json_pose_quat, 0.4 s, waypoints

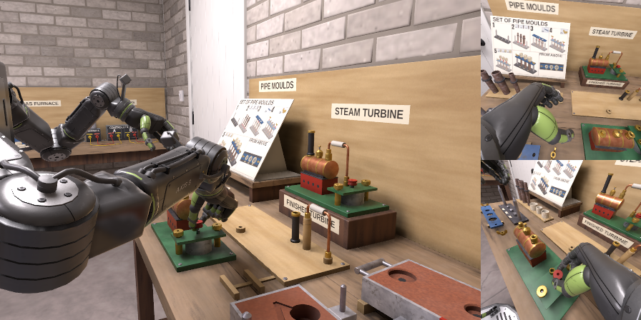R 462 -121 930, -26 43 -87, 86 51 0, 8, tips 15 30 124, 15 61 125, 7 45 62, -10 43 56, -22 42 51. L 457 188 1058, 23 -60 -77, -93 -36 0, 62, tips 15 -8 124, 21 -85 125, 4 -86 126, -13 -86 122, -28 -88 109. Camera 252 -819 1196, 40 90 -18, 91 -41 -1
{"right": {"position": [0.462, -0.121, 0.930], "rotation": [0.226, -0.476, -0.840, -0.128], "gripper": 0.008, "thumb": [0.015, 0.030, 0.124], "index": [0.015, 0.061, 0.125], "middle": [0.007, 0.045, 0.062], "ring": [-0.010, 0.043, 0.056], "little": [-0.022, 0.042, 0.051]}, "left": {"position": [0.457, 0.188, 1.058], "rotation": [0.195, 0.774, -0.533, 0.281], "gripper": 0.062, "thumb": [0.015, -0.008, 0.124], "index": [0.021, -0.085, 0.125], "middle": [0.004, -0.086, 0.126], "ring": [-0.013, -0.086, 0.122], "little": [-0.028, -0.088, 0.109]}}

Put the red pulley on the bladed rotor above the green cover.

{"right": {"position": [0.462, -0.122, 0.925], "rotation": [0.224, -0.481, -0.838, -0.125], "gripper": 0.000, "thumb": [0.016, 0.044, 0.120], "index": [0.018, 0.048, 0.121], "ring": [-0.011, 0.043, 0.056], "little": [-0.021, 0.041, 0.051]}, "left": {"position": [0.457, 0.189, 1.058], "rotation": [0.195, 0.773, -0.534, 0.281], "little": [-0.027, -0.087, 0.109]}}
